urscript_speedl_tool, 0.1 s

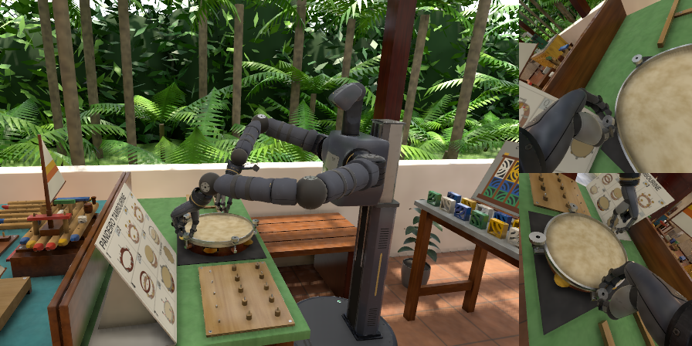R -119 512 1327, 0 100 1, -56 1 -83, 16, tips 14 32 124, 24 64 125, 6 63 124, -10 42 57, -22 41 51. L -228 511 1077, 0 100 0, 92 0 -40, 17, tips 16 -32 124, 24 -64 125, 6 -63 125, -10 -42 57, -22 -41 51. Base. Camera 581, 1 26 97, 100 -4 0

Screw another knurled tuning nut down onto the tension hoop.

speedl(in_tool([-0.006, 0.011, 0.000, -0.02, -0.02, 1.26]), a=5) # right
rq_move(250) # right
set_thumb([0.009, -0.003, 0.001]) # right
set_index([0.000, 0.000, 0.000]) # right
set_middle([0.000, 0.000, 0.000]) # right
set_ring([0.000, 0.000, 0.000]) # right
set_little([-0.006, 0.016, -0.015]) # right
speedl(in_tool([-0.002, 0.002, 0.001, -0.01, 0.01, 1.25]), a=5) # left
rq_move(249) # left
set_thumb([0.000, -0.021, -0.001]) # left
set_index([0.000, 0.000, 0.000]) # left
set_middle([0.000, 0.009, -0.010]) # left
set_ring([0.004, -0.017, -0.008]) # left
set_little([0.000, 0.000, 0.000]) # left
set_base([0.000, 0.000, 0.00])
